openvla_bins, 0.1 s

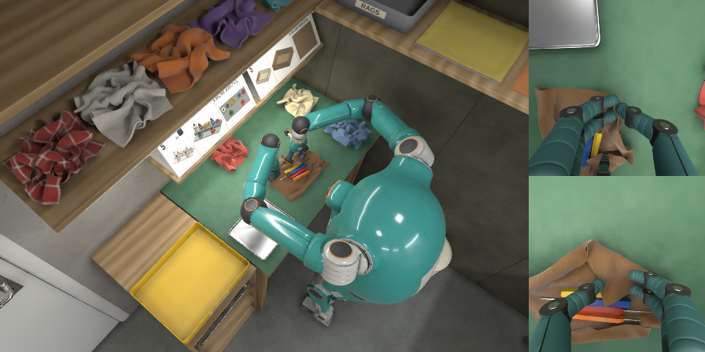R 142 -81 1666, -1 51 86, 74 -58 35, 34, tips 0 -26 145, 12 25 147, -12 25 147. L 20 -5 1594, -1 51 86, -73 -59 34, 0, tips 0 7 143, 12 -6 145, -12 -6 145. Base. Camera 1422, 1 -51 -86

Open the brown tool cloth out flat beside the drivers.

129 129 130 128 128 127 69 128 128 128 128 128 128 128 128 128 128 128 128 128 128 128 0 128 128 128 128 128 128 128 128 128 128 128 128
